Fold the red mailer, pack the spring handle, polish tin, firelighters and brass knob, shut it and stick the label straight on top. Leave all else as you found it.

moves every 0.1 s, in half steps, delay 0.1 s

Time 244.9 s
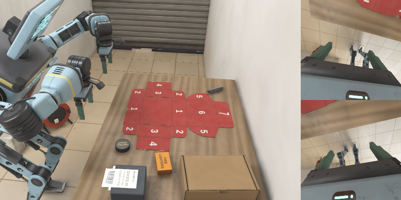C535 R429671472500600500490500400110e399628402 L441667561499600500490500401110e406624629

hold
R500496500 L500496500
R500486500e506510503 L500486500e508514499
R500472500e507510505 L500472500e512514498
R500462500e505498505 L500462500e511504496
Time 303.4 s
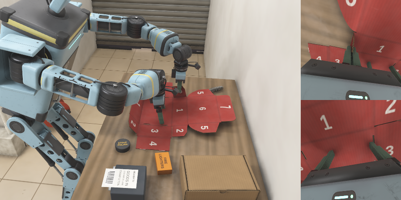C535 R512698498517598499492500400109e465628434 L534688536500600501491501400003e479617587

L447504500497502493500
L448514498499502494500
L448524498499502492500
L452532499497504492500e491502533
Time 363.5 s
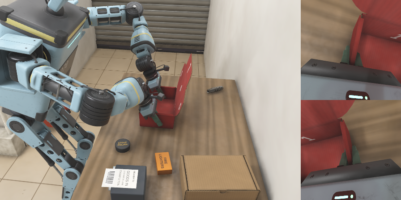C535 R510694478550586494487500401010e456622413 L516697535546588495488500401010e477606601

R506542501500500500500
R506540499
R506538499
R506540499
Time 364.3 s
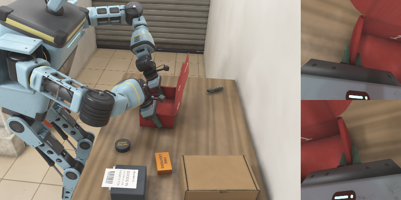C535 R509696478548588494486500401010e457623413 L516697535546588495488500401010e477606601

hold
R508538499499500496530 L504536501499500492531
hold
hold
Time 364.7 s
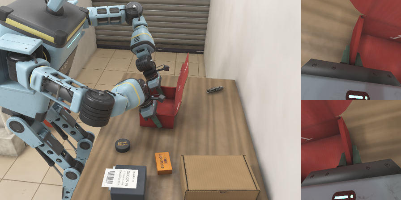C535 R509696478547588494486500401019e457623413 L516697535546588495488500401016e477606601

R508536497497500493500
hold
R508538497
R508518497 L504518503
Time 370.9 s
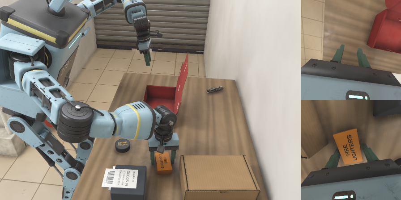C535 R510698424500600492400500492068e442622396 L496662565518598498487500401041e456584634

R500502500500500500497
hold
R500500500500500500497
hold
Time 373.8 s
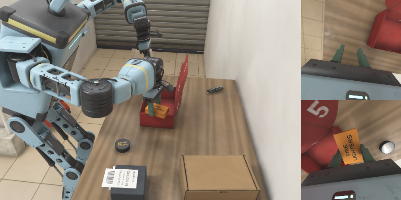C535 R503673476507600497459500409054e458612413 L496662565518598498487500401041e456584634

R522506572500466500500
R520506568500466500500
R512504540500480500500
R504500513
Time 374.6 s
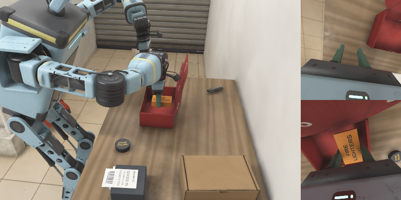C535 R508675493507600499487499401054e465614428 L496662565518598498487500401041e456584634

hold
R500498498
hold
R500498500
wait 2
R500536500e500512502
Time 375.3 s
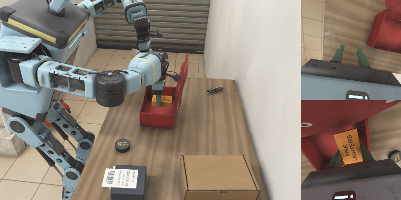C535 R508675493507600499487499401054e465614428 L496662565518598498487500401041e456584634

R502574498500498500500e499530506
R502588498e497542508
R502580498e497542508
R498568500e497534508
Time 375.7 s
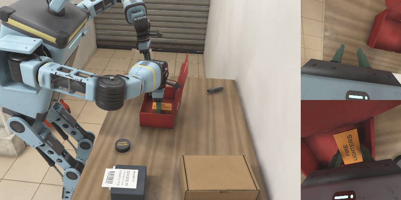C535 R509687493507600499488500401054e465619429 L496662565518598498487500401041e456584634

R498548500
R500522500
R500508498500500500511
hold
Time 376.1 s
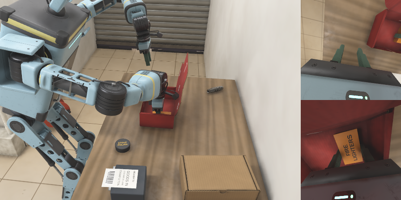C535 R509698493507600499488500401054e464625430 L496662565518598498487500401041e456584634

hold
hold
R500492500
R500454500
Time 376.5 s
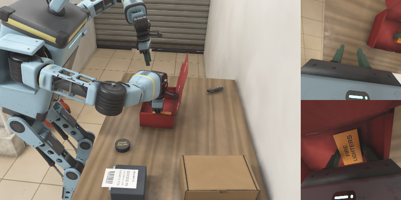C535 R509698492507600499488500401065e464625430 L496662565518598498487500401041e456584634

R500412500
R500394498e502444484
R496402489e499444482
R486434456
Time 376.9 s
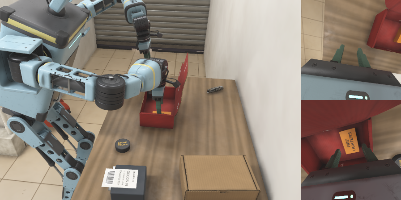C535 R508680492507600499488500401065e464617428 L496662565518598498487500401041e456584634

R475468420500500500533
R468488400
R466492398
R464496400e441492417
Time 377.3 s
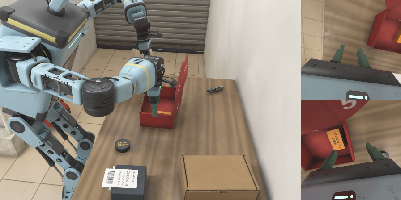C535 R503672474508600499488500401096e458612413 L496662565518598498487500401041e456584634

R457502405e439492422
R443516421e435502430
R426532437e432510438
R418538452500502500500
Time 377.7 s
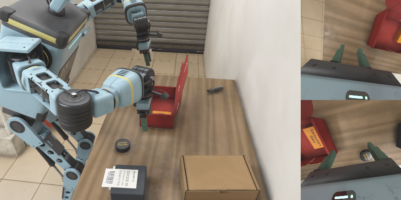C535 R492674455507600499488500401098e444612396 L496662565518598498487500401041e456584634

R412546463
R412548469
R417544472
R448528482
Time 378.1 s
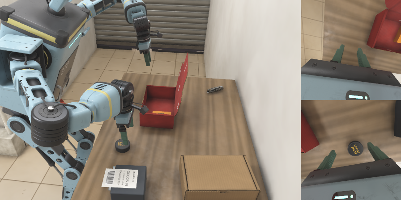C535 R473684447508600499487500401098e429615384 L496662565518598498487500401041e456584634

hold
hold
hold
hold
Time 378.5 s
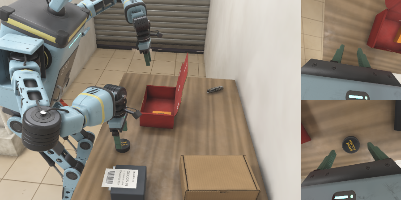C535 R468686445507600499487500401098e424616382 L496662565518598498487500401041e456583634

hold
R500530500
R502558500
R502558502e511518508
R500544500
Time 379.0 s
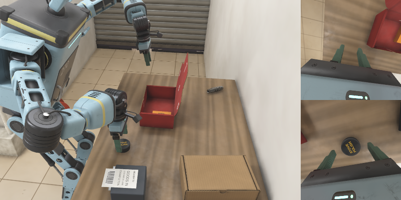C535 R468693445507600499487500401098e425619383 L496662565518598498487500401041e456583634

R500522500
R500506500
hold
R500500500500500500495
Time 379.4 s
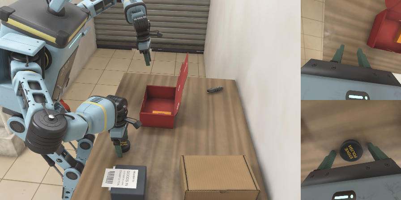C535 R469699446507600499487500401098e426621383 L496662565518598498487500401041e456584634

R500500500
R500500500500500500495
R500500500500500500495
R500500500500500500495
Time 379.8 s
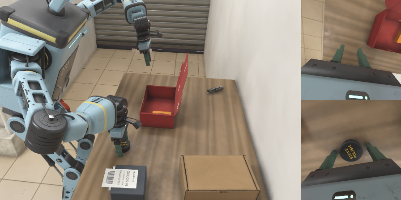C535 R469699446507600499487500401088e426621383 L496662565518598498487500401041e456584634

R500500500500500500495
R500500500500500500495
R500500500500500500495
R500500500500500500495
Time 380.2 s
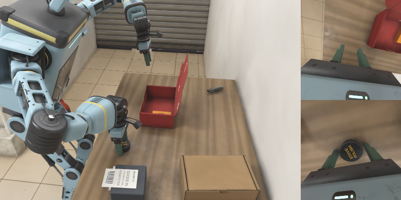C535 R469699446507600499487500401078e426621383 L496662565518598498487500401041e456584634

R500500500500500500495
R500500500500500500495
R500500500500500500495
R500500500500500500495
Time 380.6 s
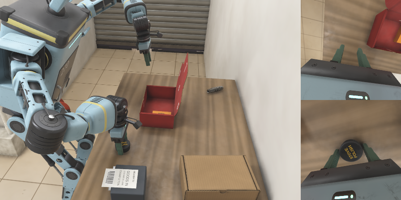C535 R469699446507600499487500401068e426621383 L496662565518598498487500401041e456584634

R500500500500500500495
R500500500500500500495
R500500500500500500495
hold
R500500500500500500495
R500494500
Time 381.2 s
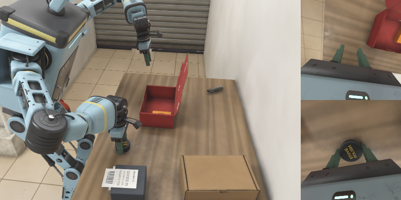C535 R469699446507600499487500401063e426621383 L496662565518598498487500401041e456584634

R502462500
R508430503
R527422512
R550428519
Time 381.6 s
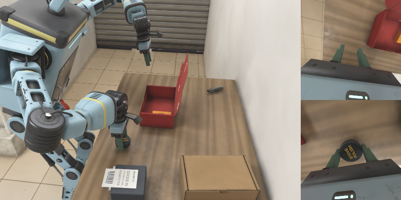C535 R469691446507600499487500401063e425618383 L496662565518598498487500401041e456584634

R569442526e554474530
R582452530e563474540
R586458537
R580462544
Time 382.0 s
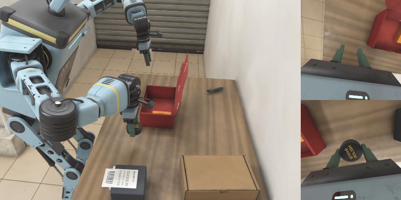C535 R483678451507600499487500401063e436613389 L496662565518598498487500401041e456584634

R562474562
R544486583
R529496595
R516502599e554500575
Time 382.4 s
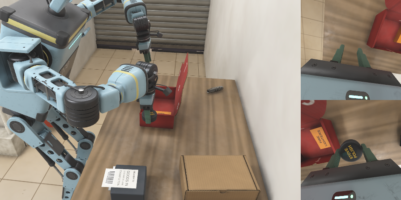C535 R497672465507600499487500401063e450611402 L496662565518598498487500401041e456584634

R510506600e549498578
R510506600e545502579
R510506600e540508583
R510504600e534506586
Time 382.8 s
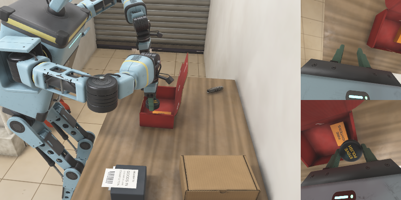C535 R500673487507600499487499401063e461612419 L496662565518598498487500401041e456584634

R512504601e529504589
R510506600e525506593
R510506600e518508596
R510504595e511504591
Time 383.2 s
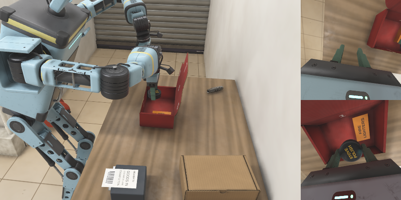C535 R503674509507600499487499401063e468613439 L496662565518598498487500401041e456584634

R506504557
R502500516
hold
hold
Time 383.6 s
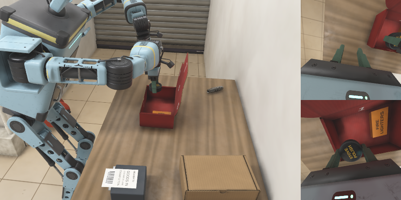C535 R504675523507600499487499401063e470614452 L496662565518598498487500401041e456584634

hold
hold
R499536496
R497572492
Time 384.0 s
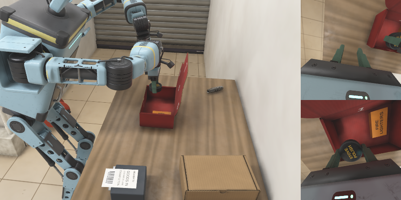C535 R504675522507600499487500401063e470614452 L496662565518598498487500401041e456584634

R497588493
R500580498
R498566500e495530509
R500546500
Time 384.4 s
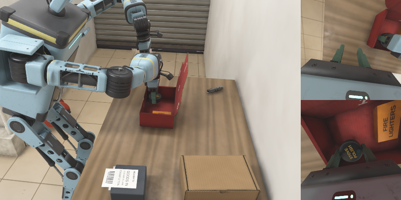C535 R504692521507600499487500401063e468624452 L496662565518598498487500401041e456584634

R500524500
R500508500500500500511
hold
hold
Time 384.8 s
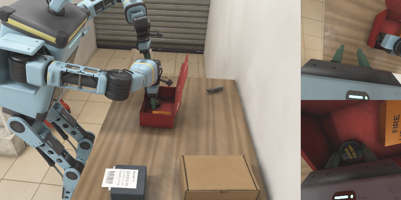C535 R504698521507600499487500401072e468626454 L496662565518598498487500401041e456584634

hold
R500494500
R500456500
R500414500
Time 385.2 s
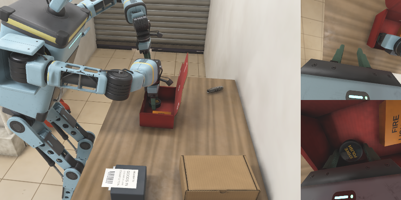C535 R503697521507600499487500401074e468626453 L496662565518598498487500401041e456584634

R498396500e508442487
R497402492e507444483
R494434457e499462451
R492468420500500498495e490480418
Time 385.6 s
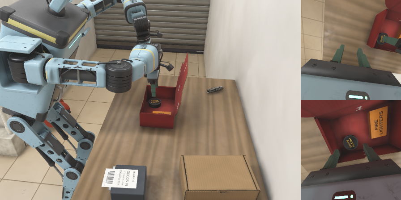C535 R503676519508600499487500401074e469615450 L496662565518598498487500401041e456584634

R490486400e482486402
R489494395498500498495
R489498397498500498494
R491496398498500498500
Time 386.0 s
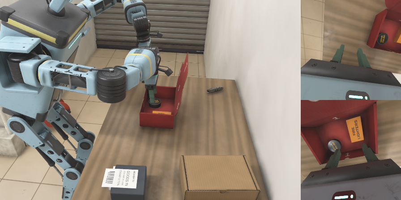C535 R501673498510600499487500401063e466612430 L496662565518598498487500401041e456584634

R491496398498500498500
R489496397500500498500e452492414
R489496397500500498500e447490419
R489496397498500498500e442494425
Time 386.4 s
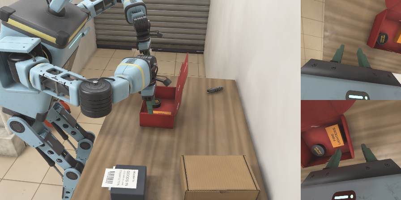C535 R499672475512599499487500401063e456611410 L496662565518598498487500401041e456584634

R491498398499500496500e439496430
R495504398e439498436
R499506397498500498500e438500442
R501508397498500498500e440502451
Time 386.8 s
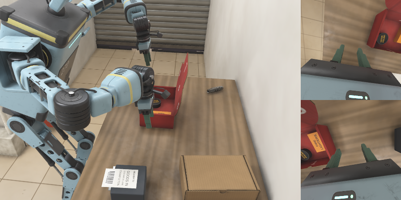C535 R497672452514599498487500401063e443610395 L496662565518598498487500401041e456584634

R503512397498500498500e440504455
R505514398e447502464
R507514398500500498500
R507512398499500496500
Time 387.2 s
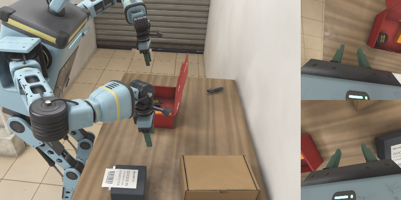C535 R498674429516599498488500401063e430611385 L496662565518598498487500401041e456584634

R505514398499500496500
R505514398
R505514398498502498500
R505514398499502496500
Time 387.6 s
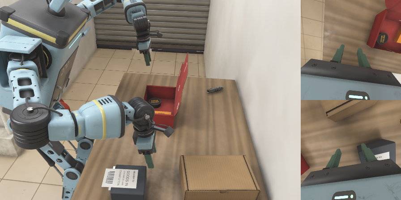C535 R500677406518598498488500401063e420612379 L496662565518598498487500401041e456584634

R505514398499500496500e475498490
R505512398e483496493
R507512398499500496500e490500497
R505514398
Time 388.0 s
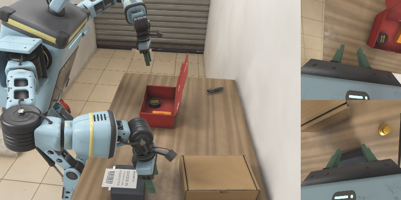C535 R501681384521598497487500401063e414612377 L496662565518598498487500401041e456584634

R505512398
R505516400498500498500
R507512400499500496500
R504512406499500496500
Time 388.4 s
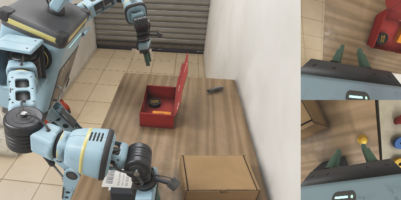C535 R502684361523597497487500401063e415614378 L496662565518598498487500401041e456584634

R502508442
R501502482
R500498498
hold
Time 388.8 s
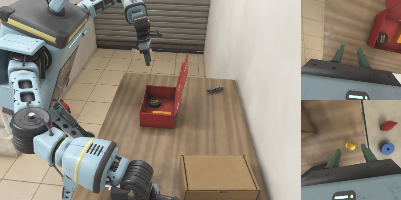C535 R503685351524597497487500401063e419616379 L496662565518598498487500401041e456584634

R500506500
R504530501
R506556503
R506558503
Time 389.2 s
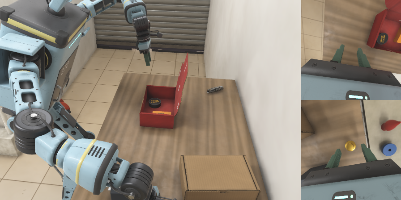C535 R503689351524597497487500401063e420617380 L496662565518598498487500401041e456584634

R502544500e515512508
R500524500
hold
hold
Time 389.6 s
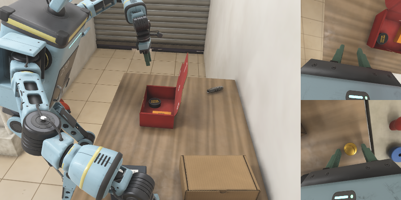C535 R504697351524597497487500401063e423620382 L496662565518598498487500401041e456584634

R500500500500500500495
hold
R500500500500500500495
R500500500500500500495
hold
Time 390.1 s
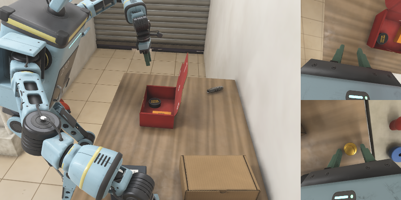C535 R504697351524597497487500401057e423620382 L496662565518598498487500401041e456584634

R500500500500500500495
hold
R500500500500500500495
hold
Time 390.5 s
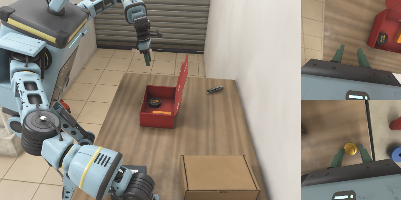C535 R504697351524597497487500401048e423620382 L496662565518598498487500401041e456584634

R500500500500500500495
hold
R500500500500500500495
hold
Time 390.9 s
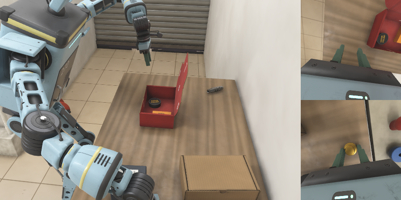C535 R504697351524597497487500401038e423620382 L496662565518598498487500401041e456584634

R500500500500500500495
hold
R500500500500500500495
hold
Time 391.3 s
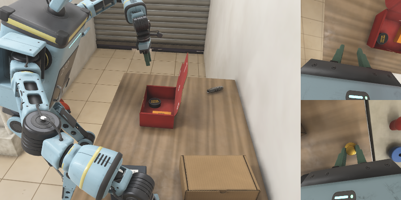C535 R504697351524597497487500401028e423620382 L496662565518598498487500401041e456584634

R500500500500500500495
R500494500
R500462502
R499428508
R493422533
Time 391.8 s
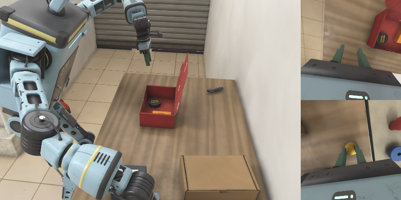C535 R504694351524597497487500401027e422619381 L496662565518598498487500401041e456584634

R489436561
R486450583
R486462595
R486468599
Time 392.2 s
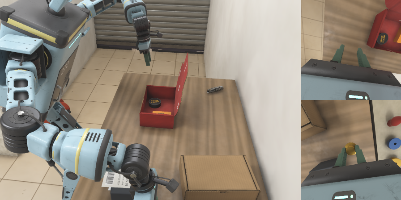C535 R501680363524597496487499401027e413613377 L496662565518598498487500401041e456584634

R484470599
R484470599e490486497
R484468599e500488500
R485468601e504490501
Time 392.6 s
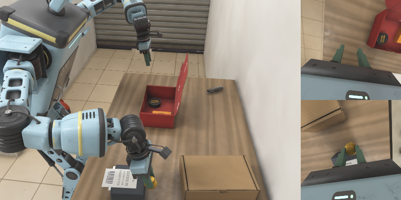C535 R498673385525597496487499401027e408610375 L496662565518598498487500401041e456584634

R484470599e514492504
R484470599e518492505
R486470599502500500500
R487480601
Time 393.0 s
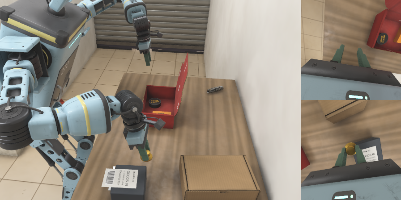C535 R494666407525597496487499401027e411608376 L496662565518598498487500401041e456583634

R491484602
R493492604
R495498604e561492527
R495500604
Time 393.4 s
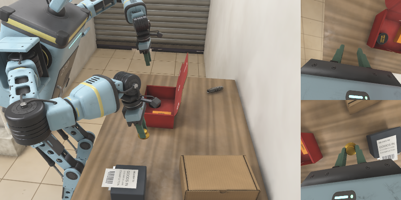C535 R491662429524597496487499401027e421608380 L496662565518598498487500401041e456584634

R495498604
R499500605
R507504604e576498558
R520510600e577498568
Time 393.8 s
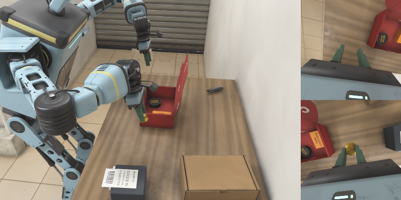C535 R490662452524597496487500401027e436607389 L496662565518598498487500401041e456584634

R530512597e574502574
R536514596e569508579
R541516595e564510586
R541516593e556510587
